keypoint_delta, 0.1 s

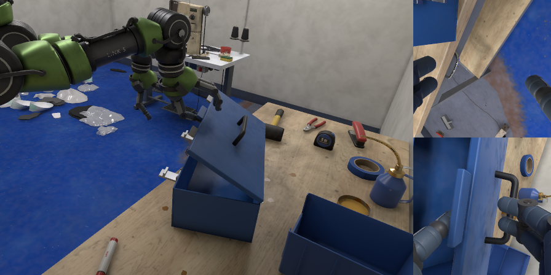R 32 311 713, 68 68 26, 68 -72 11, 39, tips 0 -32 147, 12 24 146, -12 24 146. L -122 423 943, 53 84 -11, -84 54 8, 91, tips 0 54 146, 12 -54 147, -12 -54 147. Camera 1402, 4 48 87, 100 -9 0

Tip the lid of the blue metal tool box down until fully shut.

R472550507506495500496500506t500505499i500501500m500500501 L515510483533493482515458462t500502500i500498500m500498500
